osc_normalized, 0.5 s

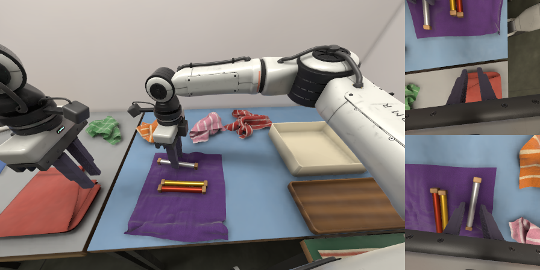R 475 -20 35, -1 0 -100, 92 -40 0, 36. L 414 194 108, 0 0 -100, -98 20 0, 24. Base. Head -15 42. Camera 151 -22 427, 72 -19 -67, -26 -97 0

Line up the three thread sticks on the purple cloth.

[0.007, -0.002, -0.103, 0.000, 0.001, -0.009, 0.43, 0.000, 0.000, 0.000, 0.000, 0.000, 0.000, 0.62, 0.000, 0.000, 0.000, 0.000, 0.000]
